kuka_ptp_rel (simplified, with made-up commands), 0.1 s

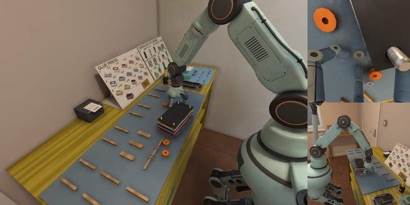R joints 19 32 107 6 31 -55, 432 -155 21, 1 0 -100, 85 52 1, 32, tips 0 -24 133, 20 12 132, -21 11 132. Torso joints 243. Base. Camera 160 536 575, 43 -70 -58, -87 -49 -5

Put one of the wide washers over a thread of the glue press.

PTP_REL {A1 -0.01, A2 0.29, A3 -0.03, A4 0.05, A5 -0.25, A6 -0.05}
GRIP(31.7)
